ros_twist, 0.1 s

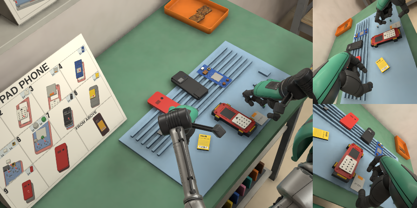R 315 -41 41, 0 0 -100, 100 -5 0, 31, tips 16 15 108, 16 79 108, 6 43 74, -10 41 66, -21 39 60. L 406 193 90, 0 0 -100, -42 91 0, 15, tips 16 -25 124, 15 -68 126, 6 -43 74, -10 -40 66, -21 -39 60. Base. Camera -29 835 1180, 41 -48 -78, -77 -64 -1

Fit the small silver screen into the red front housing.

right_twist: {linear: {x: 0.003, y: 0.004, z: -0.032}, angular: {x: 0.00, y: 0.00, z: 0.00}}
right_gripper: {position: 0.031}
right_thumb: {thumb_x: 0.000, thumb_y: 0.000, thumb_z: 0.000}
right_index: {index_x: 0.000, index_y: 0.000, index_z: 0.000}
right_middle: {middle_x: 0.000, middle_y: 0.000, middle_z: 0.000}
right_ring: {ring_x: 0.000, ring_y: 0.000, ring_z: 0.000}
right_little: {little_x: 0.000, little_y: 0.000, little_z: 0.000}
left_twist: {linear: {x: 0.000, y: 0.000, z: 0.000}, angular: {x: 0.00, y: 0.00, z: 0.00}}
left_gripper: {position: 0.015}
left_thumb: {thumb_x: 0.000, thumb_y: 0.000, thumb_z: 0.000}
left_index: {index_x: 0.000, index_y: 0.000, index_z: 0.000}
left_middle: {middle_x: 0.000, middle_y: 0.000, middle_z: 0.000}
left_ring: {ring_x: 0.000, ring_y: 0.000, ring_z: 0.000}
left_little: {little_x: 0.000, little_y: 0.000, little_z: 0.000}
cmd_vel: {linear: {x: 0.000, y: 0.000}, angular: {z: 0.00}}
